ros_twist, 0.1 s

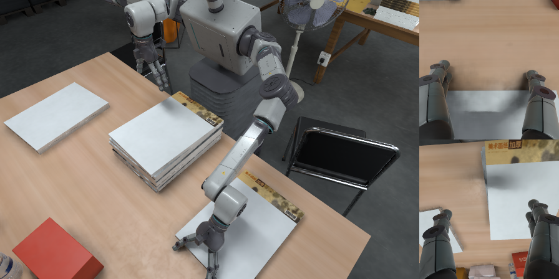R 562 65 265, 0 0 -100, 0 100 0, 126, tips 0 -75 146, 12 74 147, -12 74 147. L 875 609 20, 72 1 -69, -4 -100 -5, 126, tips 0 75 145, 12 -74 147, -12 -74 146. Camera 1014 809 878, -47 -45 -76, -70 72 1

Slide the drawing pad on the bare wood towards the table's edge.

right_twist: {linear: {x: 0.000, y: -0.001, z: 0.000}, angular: {x: 0.00, y: 0.00, z: 0.00}}
right_gripper: {position: 0.126}
right_thumb: {thumb_x: 0.000, thumb_y: 0.000, thumb_z: 0.000}
right_index: {index_x: 0.000, index_y: 0.000, index_z: 0.000}
right_middle: {middle_x: 0.000, middle_y: 0.000, middle_z: 0.000}
left_twist: {linear: {x: -0.149, y: -0.016, z: -0.004}, angular: {x: -0.03, y: 0.41, z: 0.00}}
left_gripper: {position: 0.126}
left_thumb: {thumb_x: 0.000, thumb_y: 0.000, thumb_z: 0.000}
left_index: {index_x: 0.000, index_y: 0.000, index_z: 0.000}
left_middle: {middle_x: 0.000, middle_y: 0.000, middle_z: 0.000}
